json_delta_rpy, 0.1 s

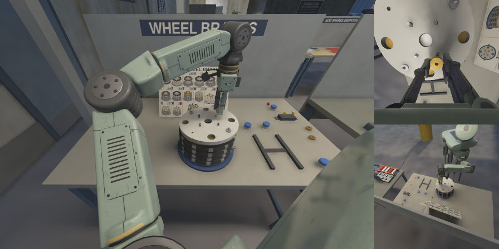R 529 -417 210, 0 1 -100, 78 -62 0, 27. Base. Head -34 40. Camera 226 -48 508, 63 -43 -64, -56 -83 0

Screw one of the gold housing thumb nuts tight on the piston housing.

{"arm": {"position": {"x": -0.9, "y": -0.5, "z": -0.4}, "grip": 0.21}}
